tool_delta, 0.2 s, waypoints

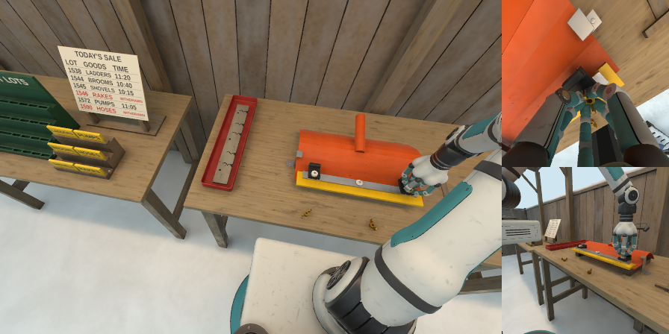R 571 726 377, 0 100 0, -32 0 -95, 11, tips 0 -10 146, 16 -7 146, 12 16 147, -6 9 146, -8 -2 146. Base. Camera 833, 0 85 53, 100 0 0

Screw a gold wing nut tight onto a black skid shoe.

R501499501500500526489t500502499i498502499m498497499r502497499l503501499 B500500500
